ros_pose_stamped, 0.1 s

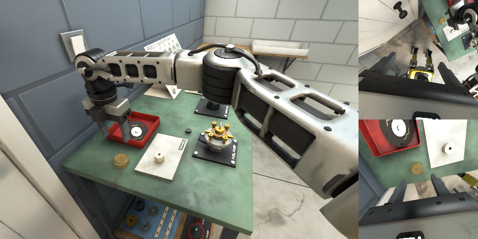R 541 -24 129, -1 0 -100, -70 -72 1, 63. L 380 136 457, 0 0 -100, 0 -100 0, 110. Base. Head -25 36. Camera 119 -36 460, 73 -34 -59, -42 -91 0
right_pose: {position: {x: 0.5408, y: -0.0244, z: 0.1295}, orientation: {x: 0.926, y: -0.377, z: -0.003, w: 0.003}}
right_gripper: {position: 0.0633}
left_pose: {position: {x: 0.3802, y: 0.1363, z: 0.4574}, orientation: {x: 1.000, y: 0.000, z: 0.001, w: 0.000}}
left_gripper: {position: 0.1100}
base: {forward: 0.0000, left: 0.0000, turn_left: 0.000}
head: {pan: -0.437, tilt: 0.628}

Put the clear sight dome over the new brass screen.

right_pose: {position: {x: 0.5428, y: -0.0195, z: 0.0897}, orientation: {x: 0.926, y: -0.377, z: -0.001, w: 0.001}}
left_pose: {position: {x: 0.3803, y: 0.1357, z: 0.4574}, orientation: {x: 1.000, y: 0.000, z: 0.001, w: 0.000}}
base: {forward: -0.0001, left: 0.0000, turn_left: 0.000}
